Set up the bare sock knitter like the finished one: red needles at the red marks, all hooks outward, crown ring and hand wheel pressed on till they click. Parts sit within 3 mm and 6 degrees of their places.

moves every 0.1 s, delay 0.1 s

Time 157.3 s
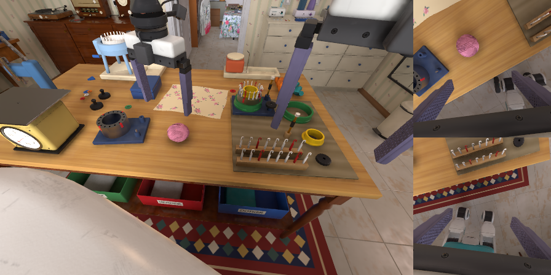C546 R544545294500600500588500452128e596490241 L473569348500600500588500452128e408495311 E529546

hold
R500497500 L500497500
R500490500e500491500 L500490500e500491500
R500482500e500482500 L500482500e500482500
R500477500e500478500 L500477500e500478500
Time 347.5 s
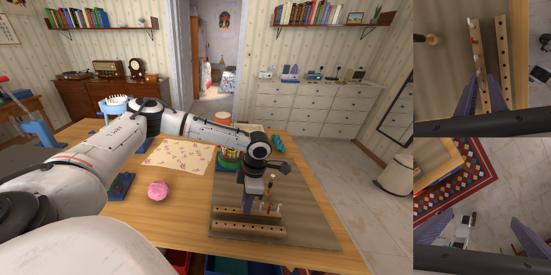C531 R609549247500600500570500428128e608505176 L535628343500600500490500401022e462542346 E546532

hold
hold
hold
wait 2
L500490500
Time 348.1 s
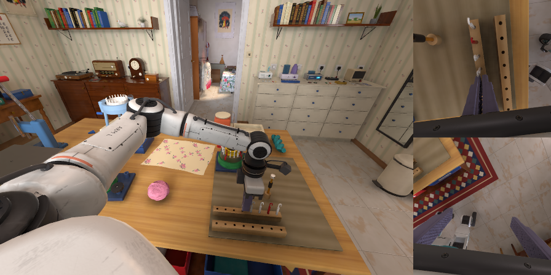C531 R609549247500600500570500428128e608505176 L535628343500600500490500401003e462542346 E546532

L500478500
L497467501e494483500
L491462503500499500500
L479461507500496500500
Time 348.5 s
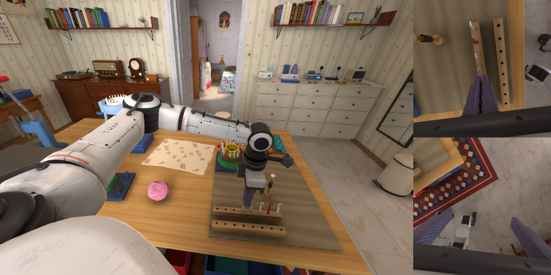C531 R609549247500600500570500428128e608505176 L534619343500600500490500401003e461538346 E546532

L466464511500493501500
L453470515499488501500
L445476518499484500500e446494492
L441482519500482500500
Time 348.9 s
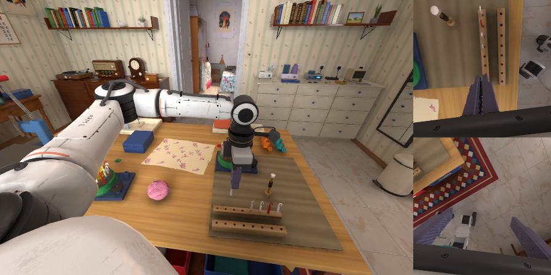C531 R609548248500600500570500428128e607505176 L520603348500600500501500400003e445533346 E546532

L440486520500481501500
L440489520500480502500
L439490520500480501500
L438492521500480501500
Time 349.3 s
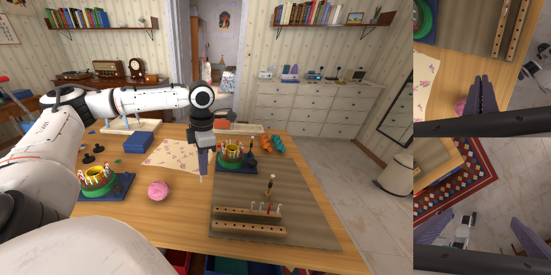C531 R609549247500600500570500428128e608505176 L494597356501600500529500404003e421535339 E546532

L438494521500480501500
L439495521500481501500
L439496520500481501500
L438497521500480501500
